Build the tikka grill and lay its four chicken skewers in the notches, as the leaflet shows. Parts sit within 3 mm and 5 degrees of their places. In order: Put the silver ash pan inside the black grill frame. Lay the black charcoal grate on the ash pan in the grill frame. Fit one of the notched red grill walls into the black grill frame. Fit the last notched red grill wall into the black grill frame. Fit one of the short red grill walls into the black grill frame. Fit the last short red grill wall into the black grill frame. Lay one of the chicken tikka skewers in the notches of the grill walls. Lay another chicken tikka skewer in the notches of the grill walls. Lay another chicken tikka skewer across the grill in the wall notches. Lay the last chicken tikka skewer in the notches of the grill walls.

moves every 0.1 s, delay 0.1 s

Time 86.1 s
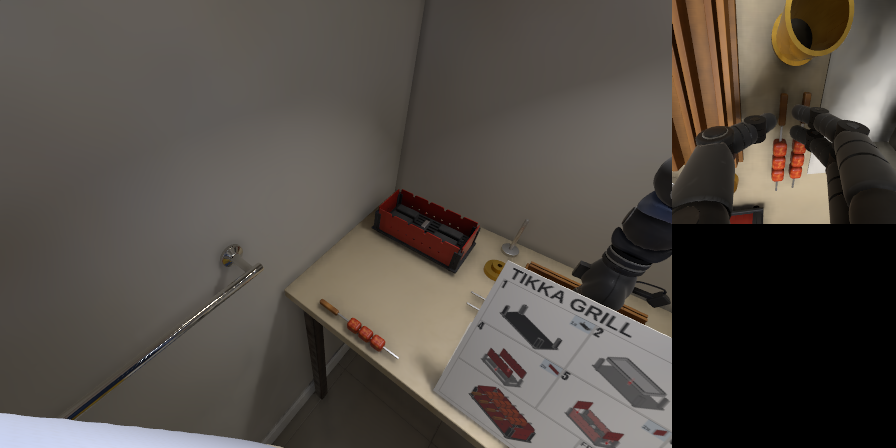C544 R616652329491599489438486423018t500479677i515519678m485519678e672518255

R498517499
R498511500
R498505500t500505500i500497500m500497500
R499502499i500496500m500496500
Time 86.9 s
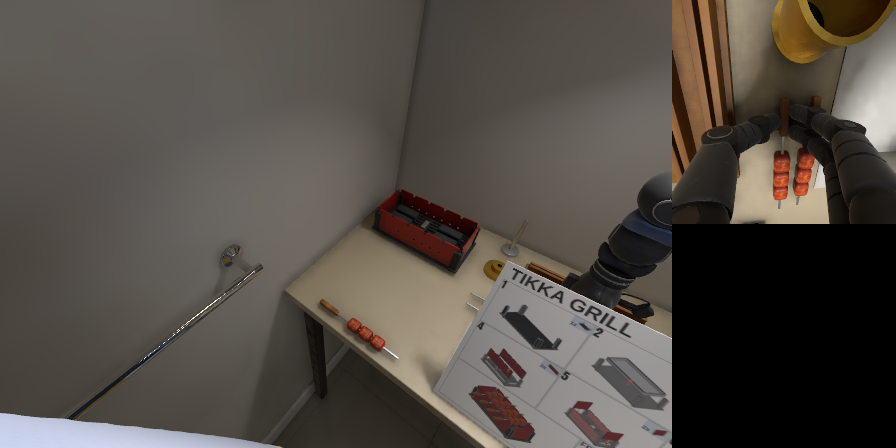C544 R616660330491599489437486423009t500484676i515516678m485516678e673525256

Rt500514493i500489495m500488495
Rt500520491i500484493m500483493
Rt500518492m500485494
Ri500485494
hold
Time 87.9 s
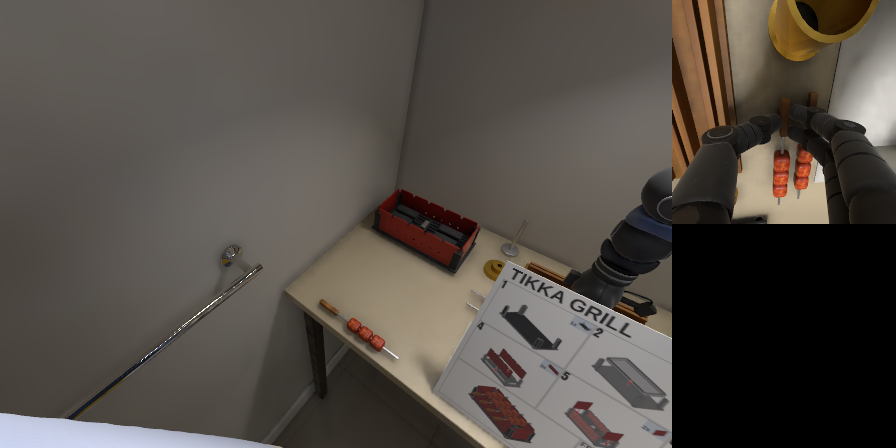C544 R615657330491599490433486427006t500486675i515515677m485515678e673524255

R471469521500534500500e496494506
R467470525500539500500e497503509
R465472527500540500500
R464475527500540500500
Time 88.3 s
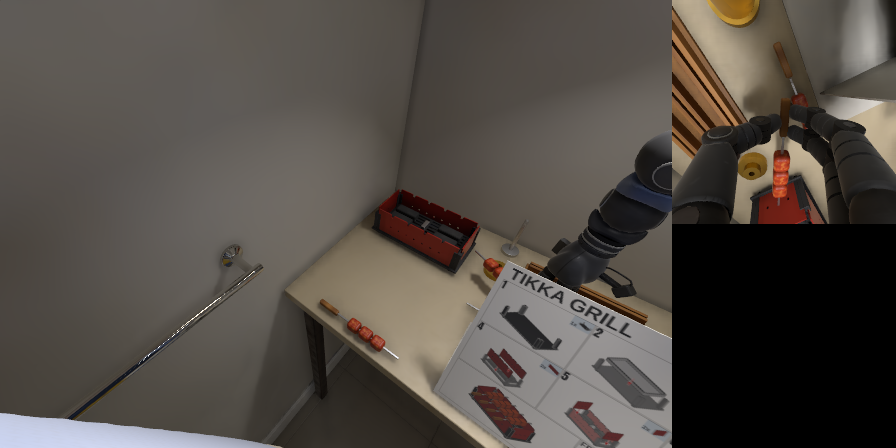C544 R602644340487599496406487469006t500486675i515515677m485515678e672523258

R460477530501539500500
R455477534501538500500e483497531
R451480537501534500500e477494538
R451484538501529500500e474497541
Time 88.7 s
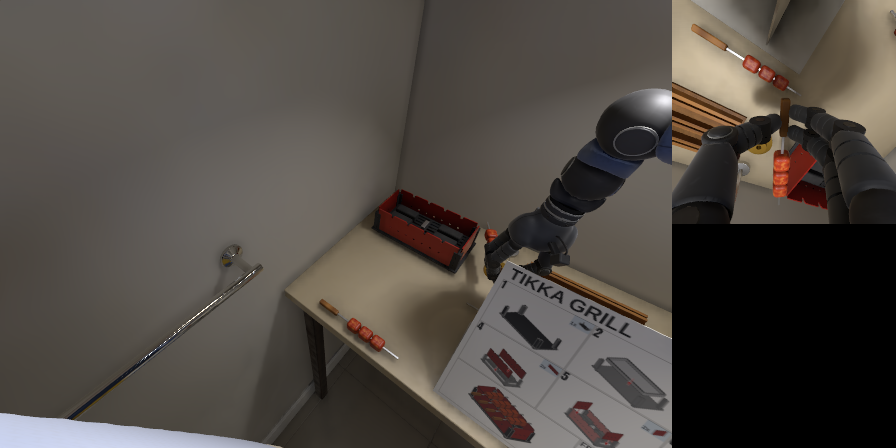C544 R587636352487599504403487520006t500486675i515515677m485515678e665522270

R453492536501524500500e472502542
R455498534501519500500e471505541
R462504527501514500500
R470505521502510500500
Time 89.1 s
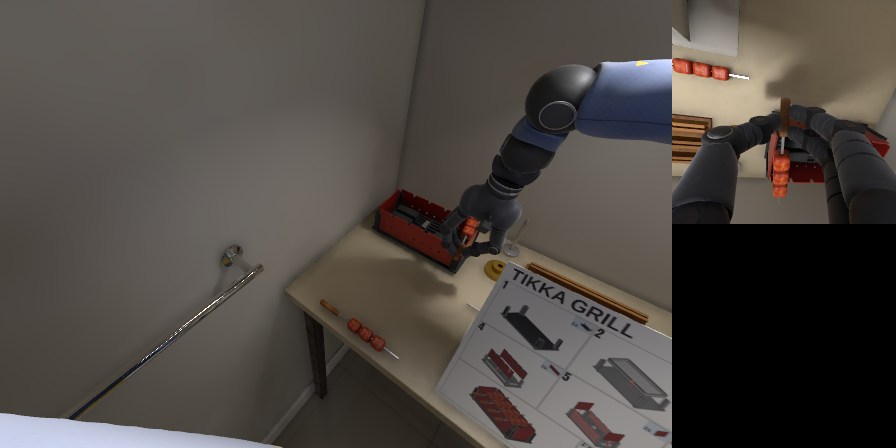C544 R565632369490599509418487556006t500486675i515515677m485515678e653521289

R480505514502507500500
R487503508501504500500
R493502504m500484493
hold
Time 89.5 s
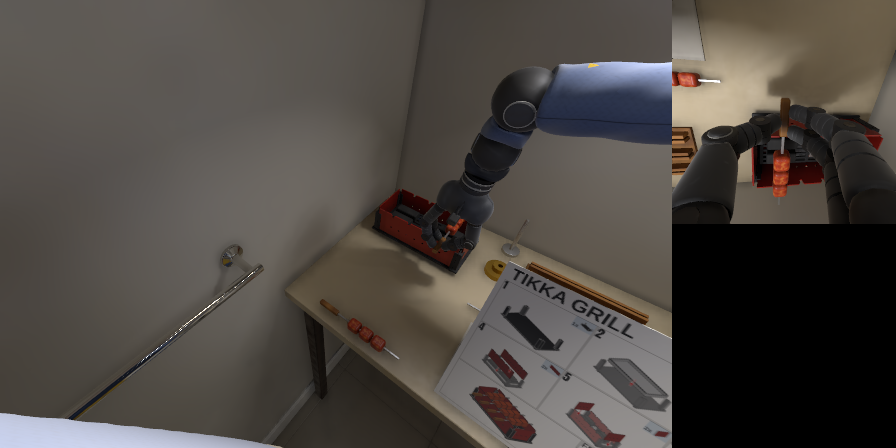C544 R558635375490599510423486563006t500486675i515515677m485515678e646524297

hold
hold
hold
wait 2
R497504499500501499500
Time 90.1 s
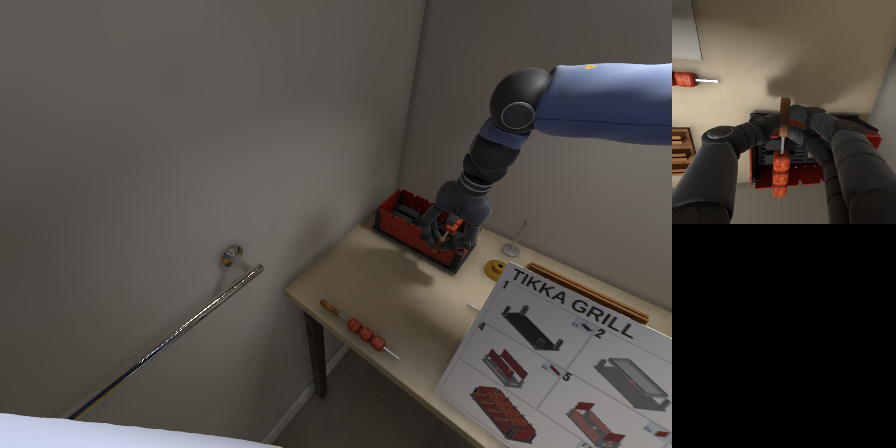C544 R558635375490599511423486563006t500486675i515515677m485515677e645524298

R496509498500502498500
R496511498
R498509499
R499506499e502505500
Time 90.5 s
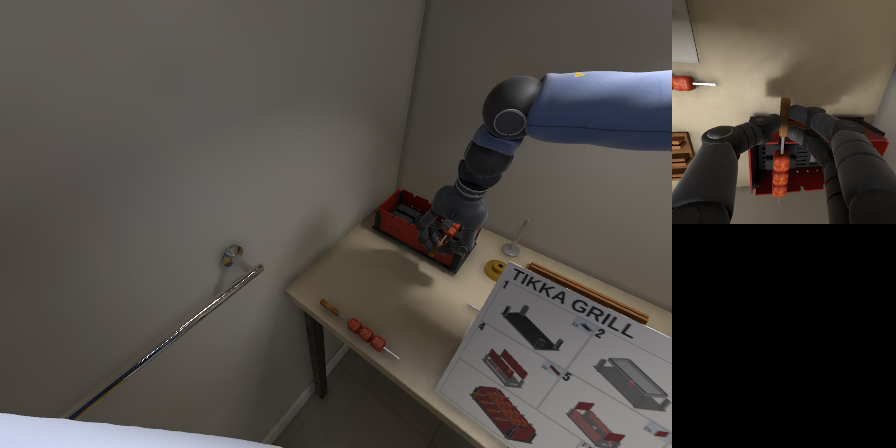C544 R557638375492599511424487564006t500486675i515515677m485515677e644526300

R499504499t500513495i500489496m500488495e501502500
R498503499t500504499i500496499m500496499e501502500
Rt500499500i500501500m500501500
R498500500t500498499i500502500m500502500
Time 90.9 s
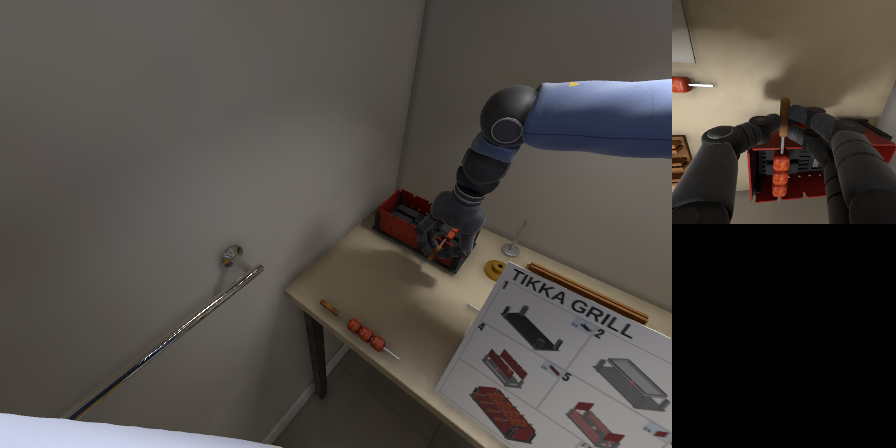C544 R557641375492599511424487564007t500485676i515515677m485515678e644527300

Rt500498499i500503500m500503500
hold
Rt500499500
R499497499t500498501i500501500m500502500
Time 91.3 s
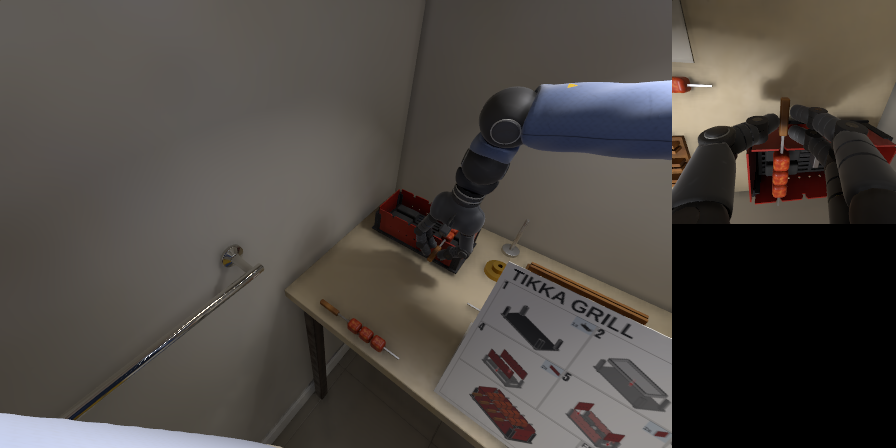C544 R557642375492599511424487564012t500483675i515517677m485517678e644528300

R499492499t500497501i500501500
R500486498500499500500i500502501
R506484493500494500500t500498501m500501500
R515487485499487500500
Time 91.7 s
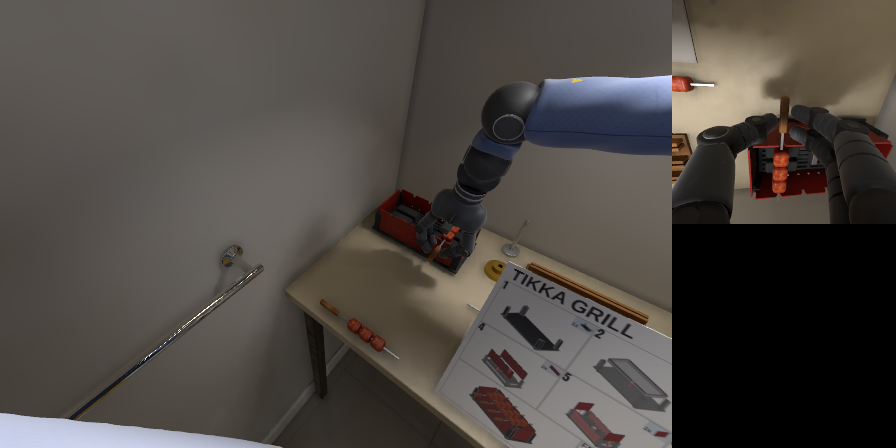C544 R557639374492599511424487564016t500480676i515518677m485519678e644526299

R527493474499478499500e522492473
R537499465499470499500t500498500i500502500m500502500e526490465
R541503460498465498500
R542506458498464498500t500498500
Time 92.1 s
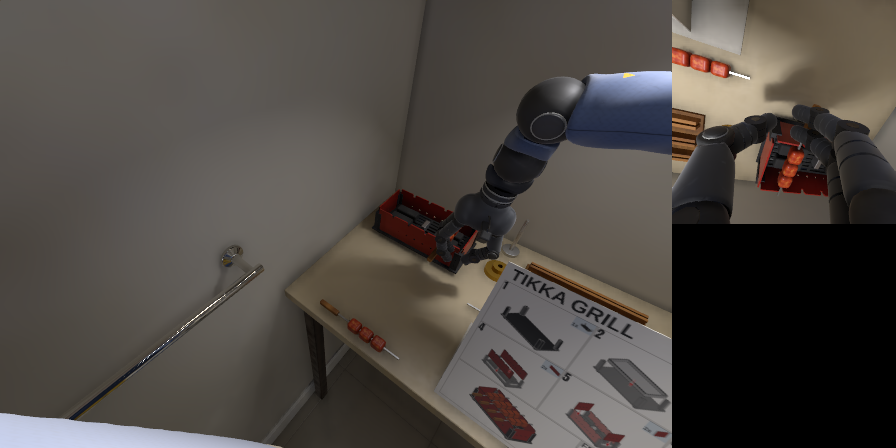C544 R568636364490599507408488537019t500479677i515520678m485520678e653522288

R542508459499464498500
R542509458499463498500e523497461
R541510457499463497500e520494462
R540511458499464497500e520498462
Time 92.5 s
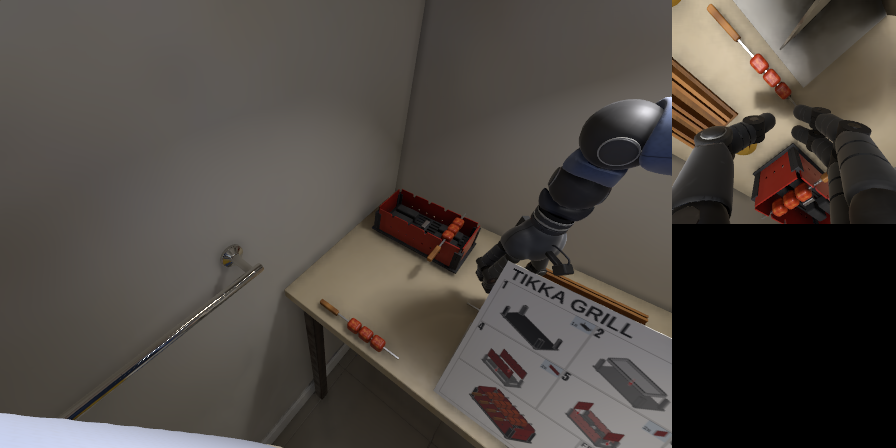C544 R587640346491600501402492484022t500477677i515521678m485521678e664520271

R537511460500467497500e518501463
R532511463500470498500e516503465
R525510470500475498500e513504471
R519508476500481498500e510504477
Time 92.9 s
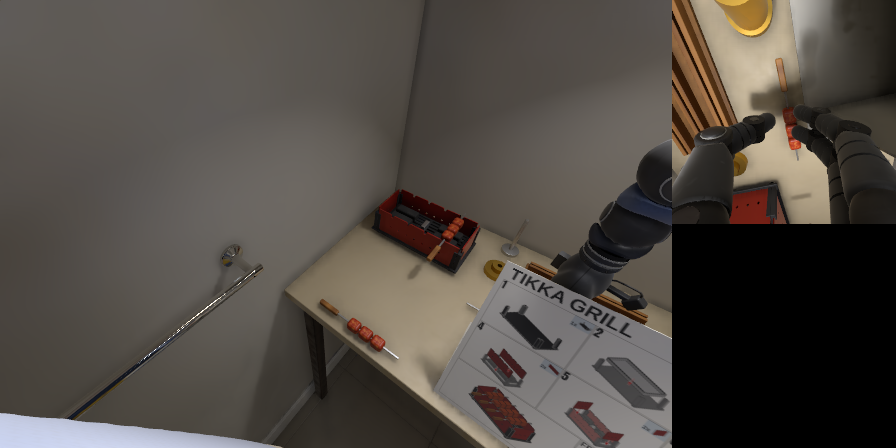C544 R604645329495600498421495438022t500477677i515521678m485521678e672519254

R512506484500488498500
R506503491500493499500
R502501496
hold
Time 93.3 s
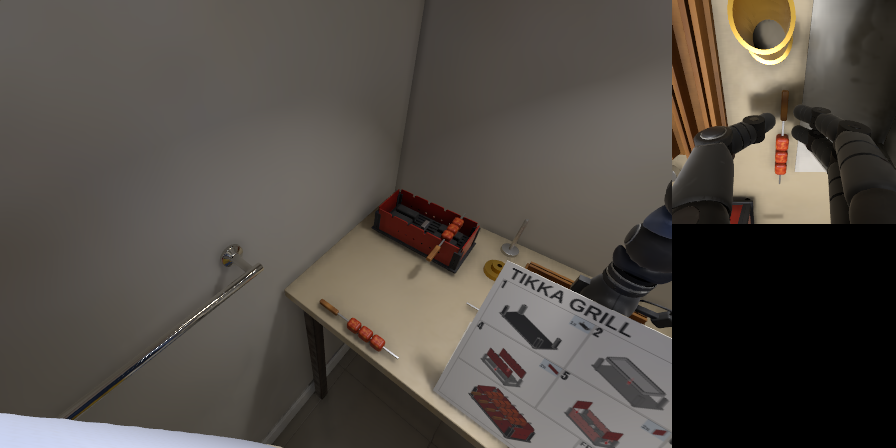C544 R610648321498600498436497423022t500477677i515521678m485521678e675521247

hold
hold
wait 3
R498504500
R498509500
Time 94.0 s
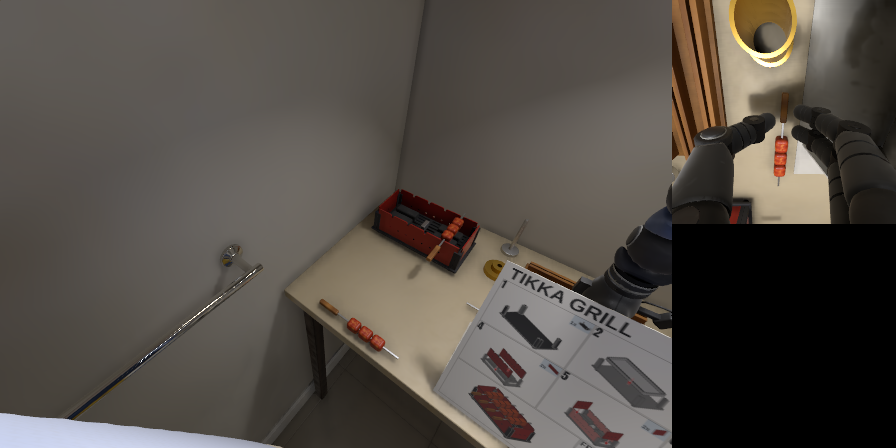C544 R611649321498600498436497423022t500477677i515521678m485521678e675521247

R498514500
R497517500
R497518499
R498515499e501508503
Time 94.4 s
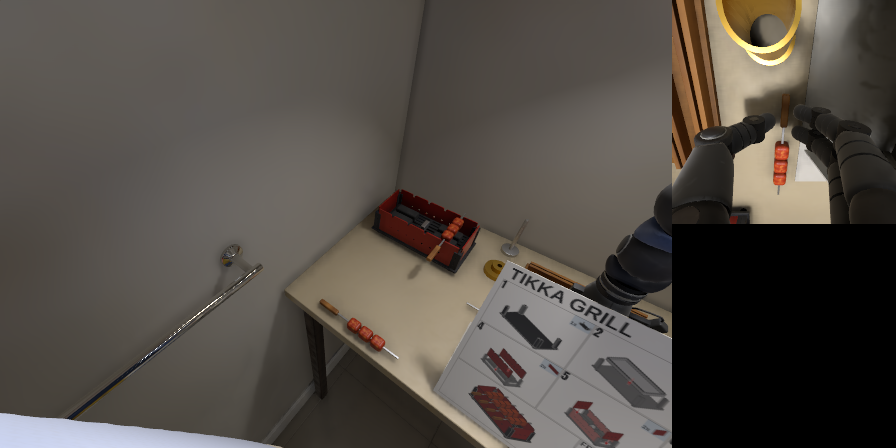C544 R610655321498600497436497423022t500477677i515521678m485521678e676525249

R499511499e501505501
R499505500t500504500i500496500m500496500e501506500
R499503499t500505500i500495500m500495500
R499501500t500505500i500495500
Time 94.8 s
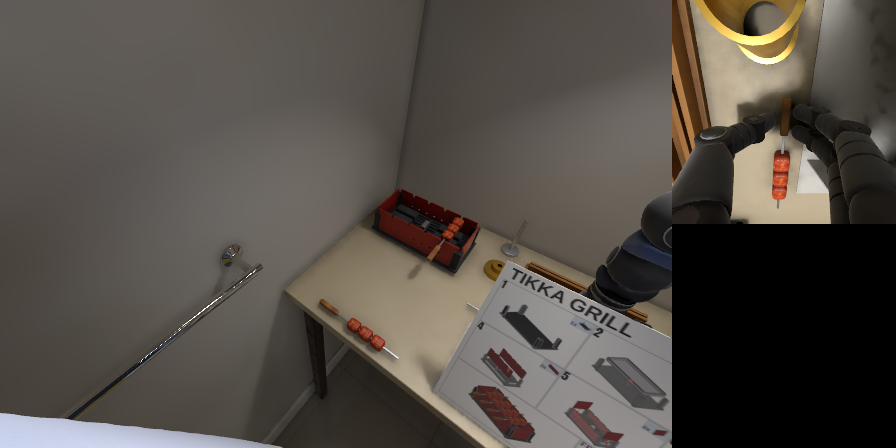C544 R610660321498600497436497423021t500478677i515521678m485521678e676527251

Rt500505500i500495500m500495500
Rt500505500i500495500m500495500
Rt500505500i500495500m500495500
Rt500503499i500497499m500498499
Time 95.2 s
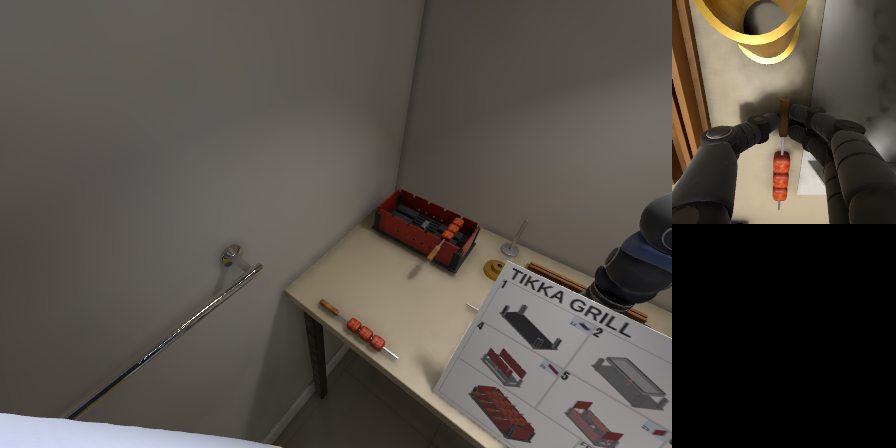C544 R610661321498600498436497423011t500483677i515516678m485516678e676528251

R498500499t500511495i500492496m500492496
Rt500518491i500486494m500486494
Rt500521490i500484493m500484493
Ri500484493
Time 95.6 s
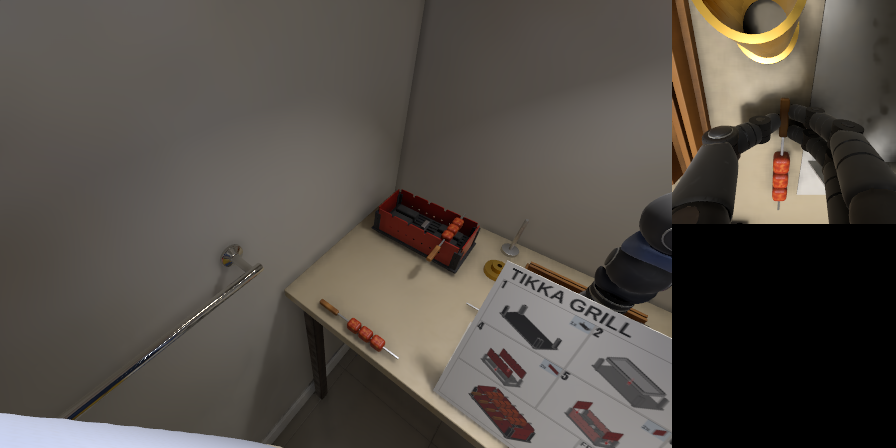C544 R610661321498600498436497423007t500485676i515514678m485514678e676528251

R499498499
R498492500500501500500
R496484503500504500500
R490476512500514500500
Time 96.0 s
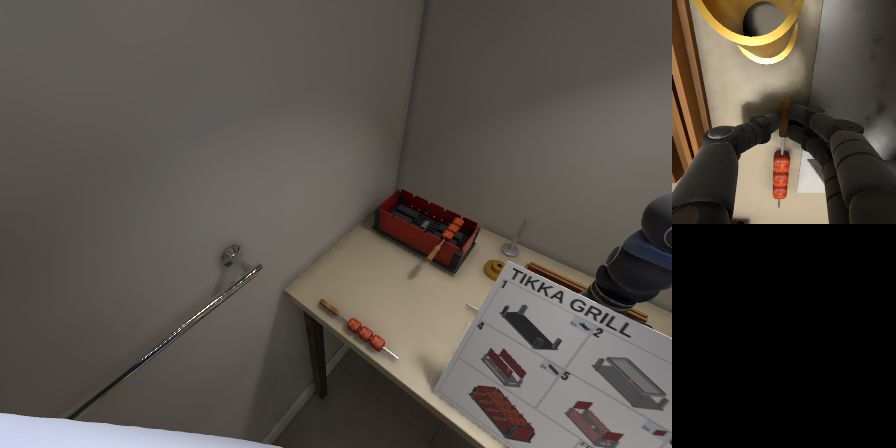C544 R610659321498600498435497424006t500485676i515514678m485514678e676527250

R482472521500524500500e492488514
R476471529500533500500e488488522
R471471534500538500500e486491527
R468472535500541500500e484492530
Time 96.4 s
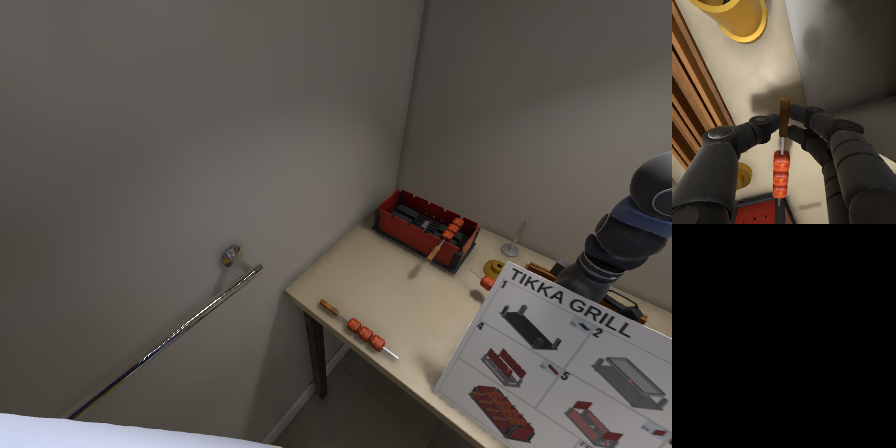C544 R602648332497600499411497455006t500485676i515514678m485514678e672522257

R466473534500541500500e482492531
R462475536501539500500e478493535
R458477538501536499500
R455479541501532499500e470493543
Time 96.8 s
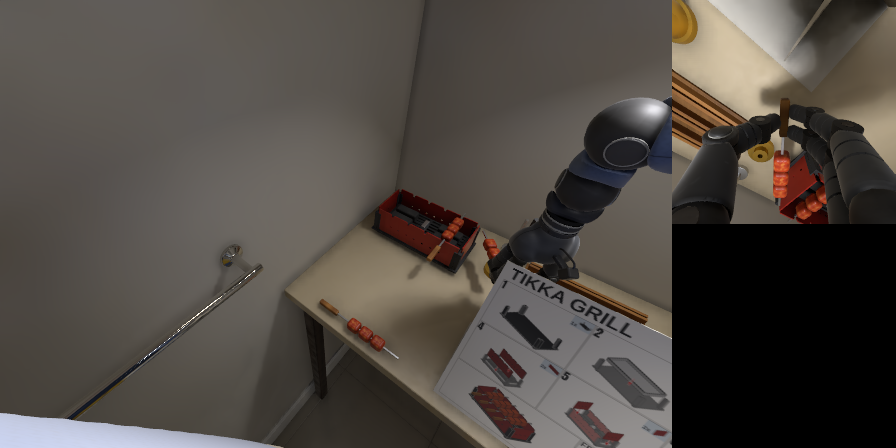C544 R589638345497600501400497506006t500485676i515514678m485514678e663517271

R454483541501526500500e462480542
R453488541501521500500e459481542
R453492541501517500500e460494542
R455497539501513500500e463505540
